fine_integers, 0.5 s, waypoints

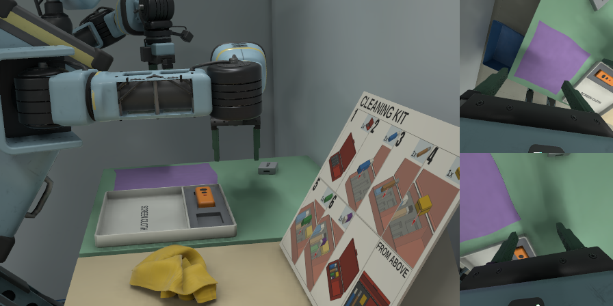R 502 -108 80, -1 0 -100, 91 -41 -1, 78. L 409 141 210, 0 0 -100, 0 -100 0, 110. Base. Camera -57 -1424 412, 37 90 -22, 92 -39 -4
50213,-10765,8024,-26274,-17051,86,7838,40863,14059,20977,-31405,-8,6,11000,0,0,0

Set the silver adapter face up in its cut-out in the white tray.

62360,-1205,6899,-27404,-15092,-29,7838,40863,14065,20992,-31417,-10,9,11000,-20,2,0
